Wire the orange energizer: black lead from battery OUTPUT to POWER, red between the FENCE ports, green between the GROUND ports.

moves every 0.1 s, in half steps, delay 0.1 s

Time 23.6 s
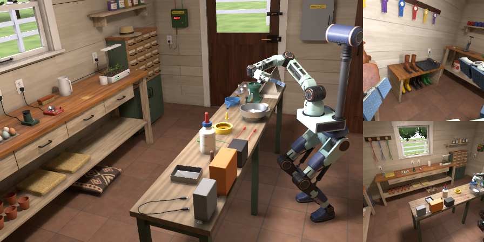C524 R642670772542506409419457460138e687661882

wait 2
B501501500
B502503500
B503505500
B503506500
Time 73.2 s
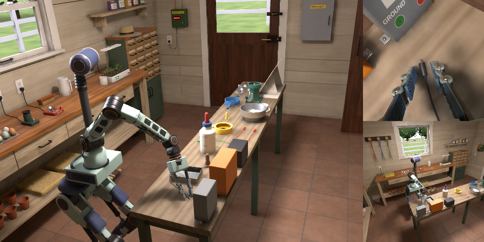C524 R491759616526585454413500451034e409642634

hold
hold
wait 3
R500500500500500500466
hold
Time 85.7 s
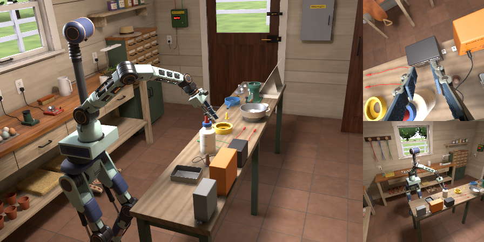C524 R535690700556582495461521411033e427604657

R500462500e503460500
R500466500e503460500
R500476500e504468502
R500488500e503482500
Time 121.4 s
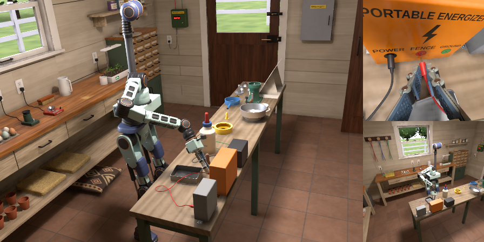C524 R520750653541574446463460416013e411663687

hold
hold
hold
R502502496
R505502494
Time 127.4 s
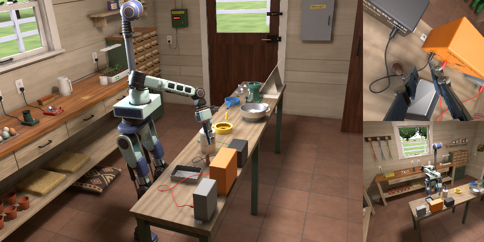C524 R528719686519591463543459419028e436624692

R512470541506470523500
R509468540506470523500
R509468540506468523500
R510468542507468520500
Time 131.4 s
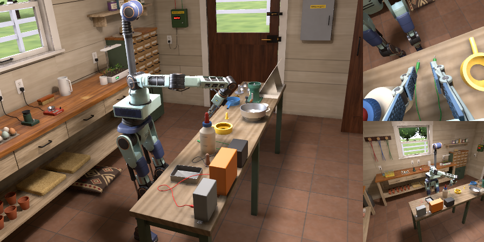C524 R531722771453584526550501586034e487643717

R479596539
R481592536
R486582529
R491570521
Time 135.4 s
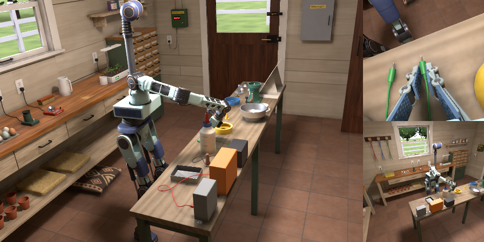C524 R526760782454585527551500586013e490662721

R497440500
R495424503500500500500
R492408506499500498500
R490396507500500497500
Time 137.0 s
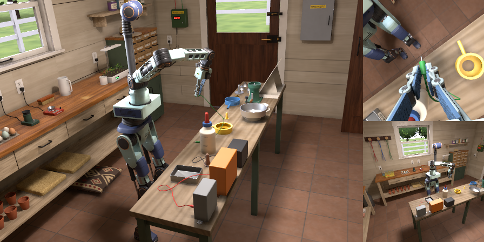C524 R515678783477596515576508565013e462598717

R469426453481532491500
R466432446481532491500
R465444437481532491500
R463454428480532490500
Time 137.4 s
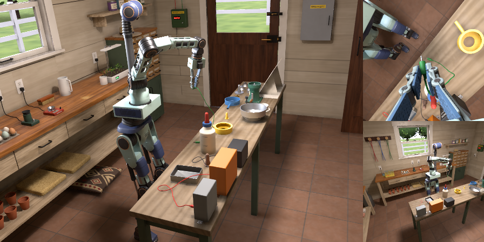C524 R508662773488599505590509544013e441585720

R462464422480532490500
R462472419481530491500
R461480415483532490500
R459488411483532490500
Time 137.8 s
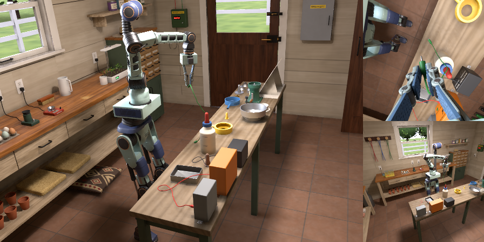C524 R500655756496600494598505520013e421581720

R459494409482532488500
R463498411483532490500
R463502411485534489500e431504510
R462502409485534489500e430504513
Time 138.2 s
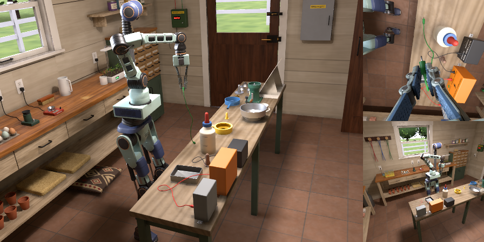C524 R491653736502598482600497495013e404582720

R459502409485534489500e435508512
R462504409486534488500e440512513
R464506408486534488500e446512514
R465508409488534486500e452510512
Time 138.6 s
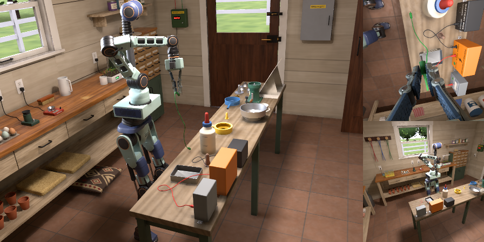C524 R483654716505596472595486470013e390585723

R467514408490534485500e458510513
R470518406490534485500
R476524407490534485500
R479528409490534483500
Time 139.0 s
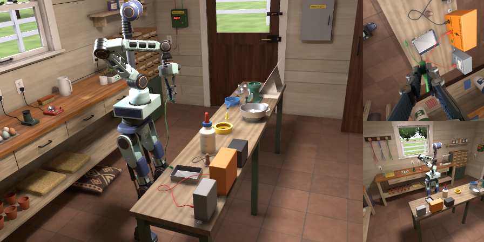C524 R476658695507593464582474449013e382587725

R482534410492532481500
R485538410491532480500
R492544413492532479500
R496548415494532477500
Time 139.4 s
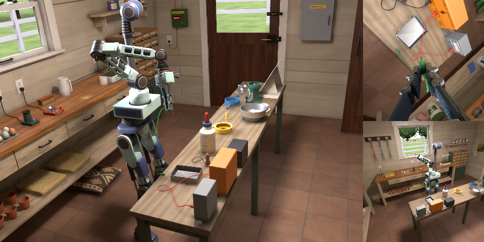C524 R472665676509589456562460433013e380590723

R501552418494530477500
R504556423493530476500
R509562427494530475500e505534462
R513564429493528473500e505544455
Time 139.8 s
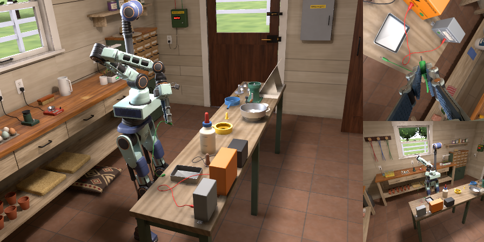C524 R472677658513586450537449423013e381595717

R517568431493526473500e508548453
R520568439495526472500e511554453
R523570442496526471500e508568450
R527574444496526471500e507576448
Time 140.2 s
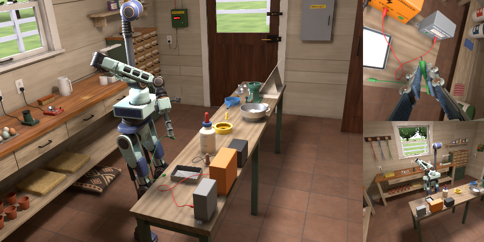C524 R475691644519580444510441420013e383607706

R529576445496526471500e510586449
R531578446496524471500e506596454
R531582444496522471500e507604458
R531588441497520472500e514612461
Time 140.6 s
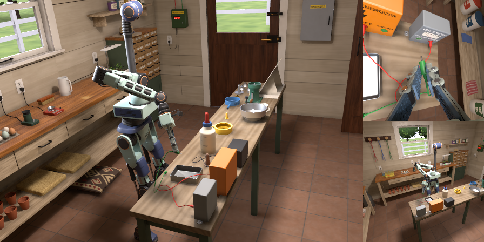C524 R479706633523575439486440421013e384621699

R533590440497514478500e523606467
R533588440497508485500e530594474
R535590438499504491500e544586476
R533590440e551578478
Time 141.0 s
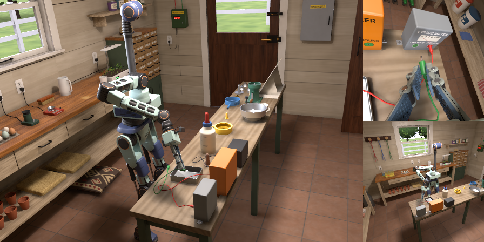C524 R486724620528570435468443425013e389643691

R532584445
R531578454
R529566462
R526554471
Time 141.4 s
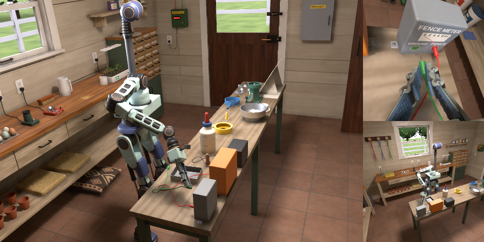C524 R493744606529570435466443425013e403660687

R522538482
R517528490
R509514496
hold
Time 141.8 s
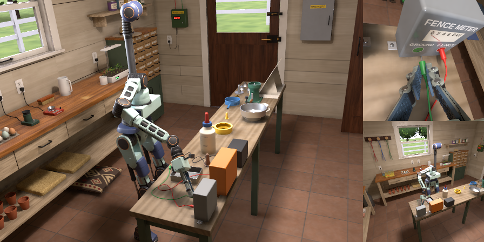C524 R497752602529570434466443425013e408664687

hold
R502500499
hold
hold
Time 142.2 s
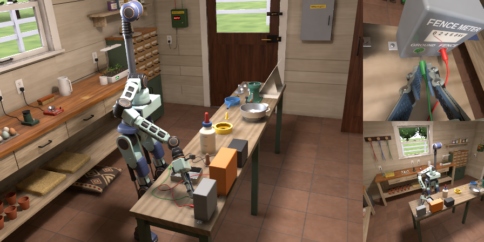C524 R497752602529570434466443425013e408664687

hold
R503500500
R506498498
R509496499500498503500
R510496497500496503500e507500500
R510498497
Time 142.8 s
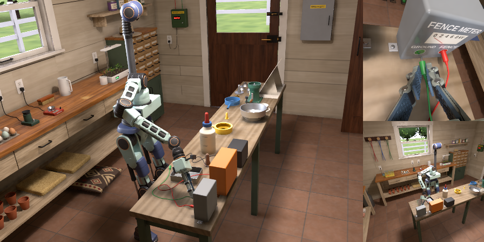C524 R498751602529570434468442425013e410664687

R509500496
R509500496
R508500497
R508500497
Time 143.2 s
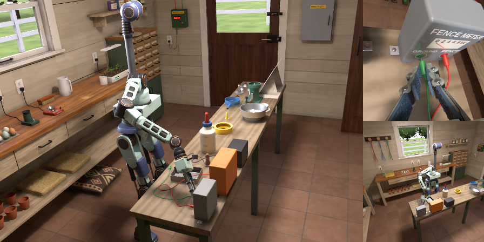C524 R500751601529570435468443425013e412664687

R509500496
R509500496
R512498496
R515498497
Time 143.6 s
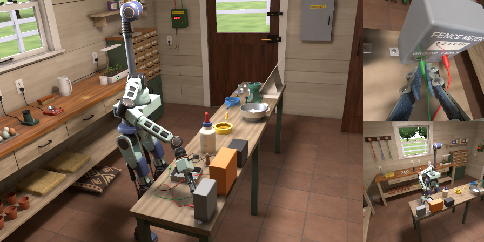C524 R501751601529570435468443424013e414664687

R514498500
R516498498
R519498499
R520498498
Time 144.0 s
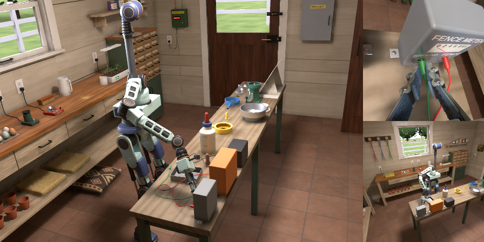C524 R502751600527570435468443425013e415664686

R522498497499496496500
R525498497
hold
hold
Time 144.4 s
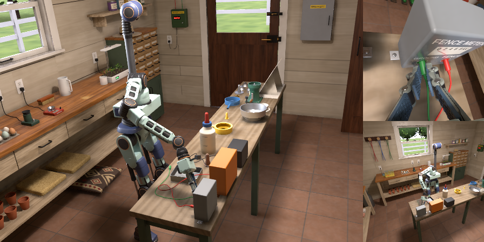C524 R503751600528570435468443425013e416664686

hold
R513498501
R507500500
R500500500
R497500500
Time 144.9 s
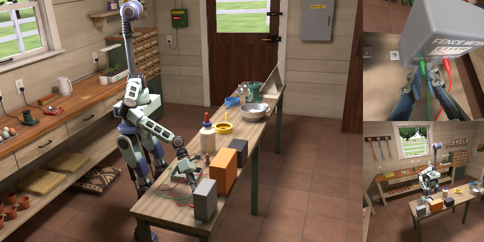C524 R503751600529570435468443424013e416664686

R496500501500498500500
hold
hold
R497500500500500500515
hold
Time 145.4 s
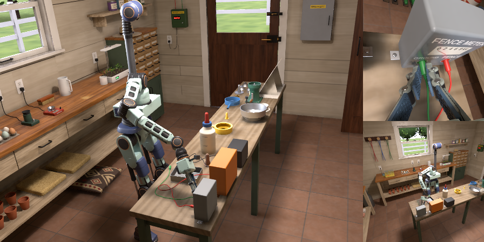C524 R503751600530570435469443424013e414664687

hold
hold
hold
hold
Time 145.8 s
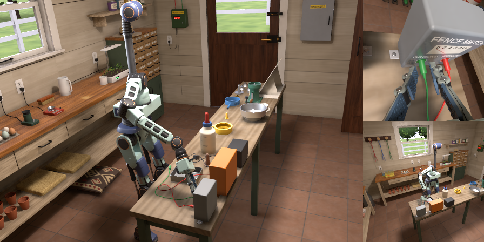C524 R502751600530570435469443424028e414664687

R497494507
R493482517
R488466531
R482454544501500502500e455470502
R478448559503494505500
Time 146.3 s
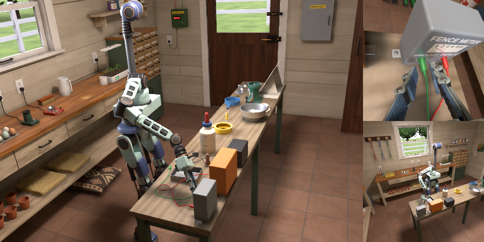C524 R501746605530570435469443424028e407659687

R473448576510486510500
R466458583512478516500
R460470582511472522500
R457482577507470524503e461426518
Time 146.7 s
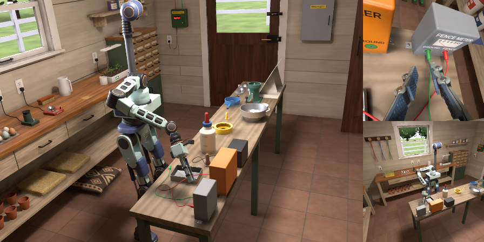C524 R494736621531576442483445418028e397643689

R452484578503468525500e461436521
R449486580499468523504
R449488580499468523500
R451492579501468522500
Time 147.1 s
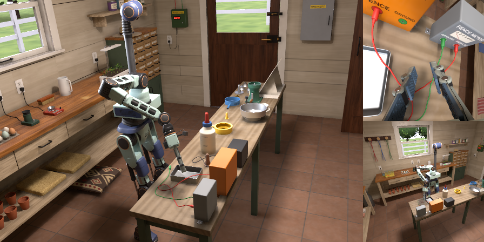C524 R484732638530581449511444418032e389630694

R454494577507466520500e479436529
R458496572513466518500e485436530
R463500565516468516500
R469504559521468512500
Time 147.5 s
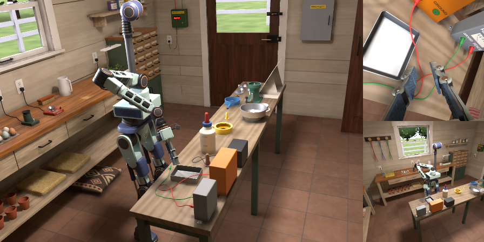C524 R475731652529586459535450421032e385620699

R475506555524468510500e504458519
R479508547525470507500e487494509
R482512544526472506500e468528500
R486516542527474503500e461552493
